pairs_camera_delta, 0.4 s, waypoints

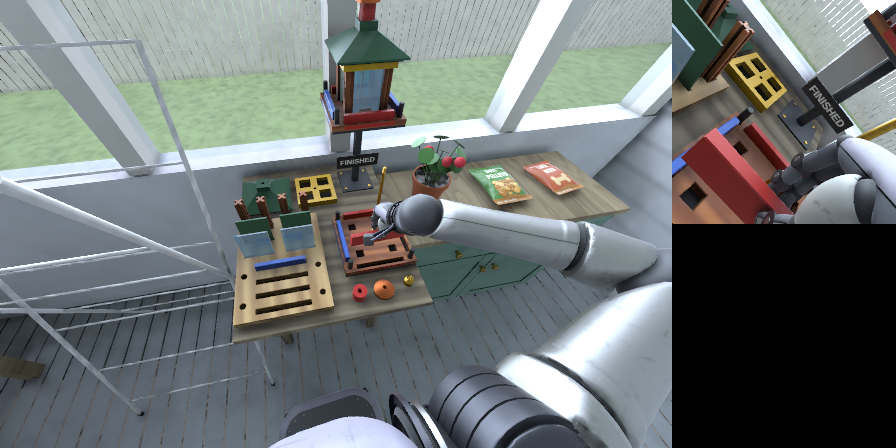R 106 20 607, -2 61 79, -20 -78 60, 7, tips 12 29 104, 20 49 105, 5 49 105, -8 36 47. Base. Head -15 51. Camera 1440, 0 -63 -78

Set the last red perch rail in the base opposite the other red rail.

position x=+24 y=+41 z=+40 rotation rx=+0.4 ry=-0.1 rz=+0.1 grip=-7 thumb thumb_x=+3 thumb_y=+17 thumb_z=-6 index index_x=-1 index_y=-8 index_z=-3 middle middle_x=+0 middle_y=-6 middle_z=-3 ring ring_x=+0 ring_y=+0 ring_z=+0 | base forward=+0 left=+0 turn_left=+0.0
